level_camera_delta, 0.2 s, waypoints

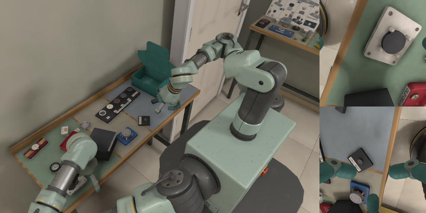R 54 799 757, -26 95 17, 40 27 -87, 48, tips 0 -32 133, 28 16 133, -28 17 133. L -252 871 451, -17 98 13, -95 -12 -30, 142, tips 0 82 147, 71 -41 147, -77 -46 144. Base. Camera 918, 4 72 69, 100 -5 0

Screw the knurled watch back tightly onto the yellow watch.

R500500499500500500499t500500500i500500500m500500500 L501497502501500500500t500500501i500500500m486492489 B500500500
